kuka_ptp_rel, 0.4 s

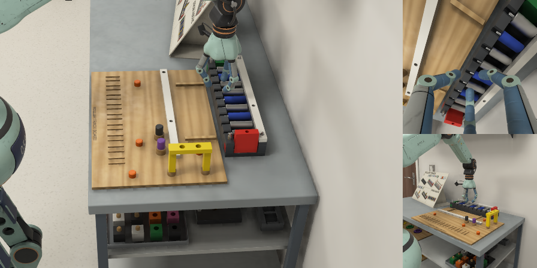R joints -12 49 71 -2 56 13, 612 128 953, 1 -1 -100, 100 1 1, 39, tips 0 -28 147, 23 14 146, -24 14 146. Torso joints 320. Base. Camera 340 -1303 1951, 13 77 -63, 99 -11 6

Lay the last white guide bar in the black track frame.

PTP_REL {A1 -0.45, A2 -9.60, A3 24.86, A4 0.59, A5 -14.53, A6 -0.16}
GRIP(39.4)
